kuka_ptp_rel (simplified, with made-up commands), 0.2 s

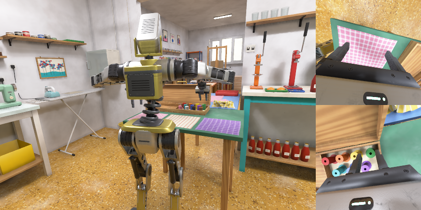R joints 70 50 -77 88 -122 71 52, 571 -302 104, 41 -9 -91, -20 -98 1, 40. L joints 67 60 -78 121 76 -89 -44, 365 233 100, 0 0 -100, 97 -23 0, 106. Torso joints 425. Base. Camera -854 -284 399, 94 26 -23, 26 -97 -5

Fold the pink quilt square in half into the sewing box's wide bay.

R: PTP_REL {A1 0.35, A2 1.25, A3 -0.49, A4 6.85, A5 0.11, A6 3.76, A7 0.71}
R: GRIP(41.2)
L: PTP_REL {A1 -0.30, A2 -0.09, A3 -0.16, A4 -0.18, A5 -0.37, A6 0.29, A7 -0.04}
L: GRIP(102.8)
